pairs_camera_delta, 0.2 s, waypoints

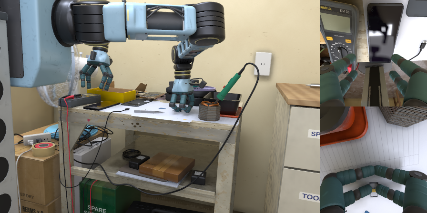R 87 28 1040, 3 99 16, -49 15 -86, 0, tips 19 -4 110, 19 6 110, -19 11 109, -19 -10 109. L -252 -82 1076, -13 99 -4, 93 11 -36, 64, tips 19 40 131, 19 -40 132, -19 -40 132, -19 40 131. Base. Camera 841, 3 -98 -19

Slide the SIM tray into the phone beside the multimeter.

R: position x=+1 y=-13 z=-3 rotation rx=+0.0 ry=+0.9 rz=+0.0 thumb thumb_x=+0 thumb_y=+4 thumb_z=-3 index index_x=+0 index_y=-7 index_z=-5 middle middle_x=+0 middle_y=-6 middle_z=-4 ring ring_x=+0 ring_y=+5 ring_z=-3 | L: position x=+0 y=+0 z=+0 rotation rx=+0.6 ry=-0.4 rz=-0.4 grip=+1 thumb thumb_x=+0 thumb_y=+1 thumb_z=+0 index index_x=+0 index_y=+0 index_z=+0 middle middle_x=+0 middle_y=+0 middle_z=+0 ring ring_x=+0 ring_y=+1 ring_z=+0 | base forward=+0 left=+1 turn_left=+0.0
